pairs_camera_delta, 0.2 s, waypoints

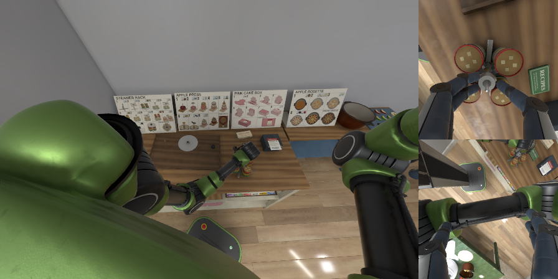R 301 106 176, 0 59 81, 54 -68 49, 126, tips 0 -75 146, 12 74 147, -12 74 147. L 221 134 893, 1 59 81, 35 -76 55, 29, tips 0 24 145, 12 -22 146, -12 -23 146. Base. Head 33 54. Camera 1706, 0 -59 -81

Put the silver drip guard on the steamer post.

R: position x=+0 y=+0 z=+0 rotation rx=+0.0 ry=+0.0 rz=+0.0 | L: position x=-20 y=-20 z=-10 rotation rx=+0.0 ry=-0.1 rz=-0.1 grip=+1 thumb thumb_x=+0 thumb_y=+0 thumb_z=+0 index index_x=+0 index_y=+0 index_z=+0 middle middle_x=+0 middle_y=+0 middle_z=+0 | base forward=+0 left=+0 turn_left=-0.1
